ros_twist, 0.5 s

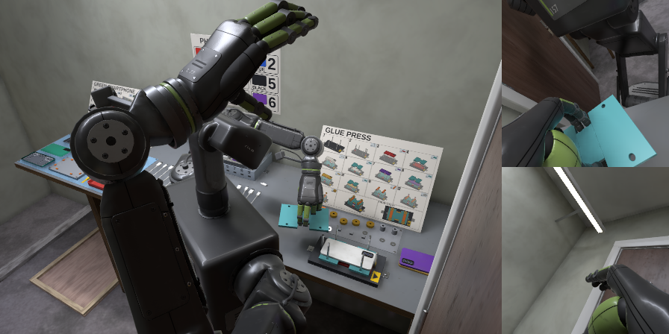R 56 -198 771, 91 15 -39, 39 4 92, 96, tips 15 -12 123, 21 106 124, 4 106 125, -13 107 122, -28 104 102. L 365 139 134, 0 1 -100, 62 78 0, 52, tips 15 -12 124, 24 -79 125, 6 -79 126, -10 -42 58, -22 -41 53. Base. Camera -182 -570 920, 38 74 -55, 87 -48 -4

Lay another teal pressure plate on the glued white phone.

right_twist: {linear: {x: 0.002, y: -0.004, z: 0.000}, angular: {x: 0.00, y: 0.00, z: 0.00}}
right_gripper: {position: 0.096}
right_thumb: {thumb_x: 0.000, thumb_y: 0.000, thumb_z: 0.000}
right_index: {index_x: 0.000, index_y: 0.000, index_z: 0.000}
right_middle: {middle_x: 0.000, middle_y: 0.000, middle_z: 0.000}
right_ring: {ring_x: 0.000, ring_y: 0.000, ring_z: 0.000}
right_little: {little_x: 0.000, little_y: 0.000, little_z: 0.000}
left_twist: {linear: {x: 0.118, y: -0.233, z: 0.026}, angular: {x: 0.02, y: 0.00, z: -0.54}}
left_gripper: {position: 0.038}
left_thumb: {thumb_x: 0.000, thumb_y: 0.000, thumb_z: 0.000}
left_index: {index_x: 0.000, index_y: 0.000, index_z: 0.000}
left_middle: {middle_x: 0.000, middle_y: 0.000, middle_z: 0.000}
left_ring: {ring_x: 0.000, ring_y: 0.000, ring_z: 0.000}
left_little: {little_x: 0.000, little_y: 0.000, little_z: 0.000}
cmd_vel: {linear: {x: 0.000, y: 0.000}, angular: {z: 0.000}}
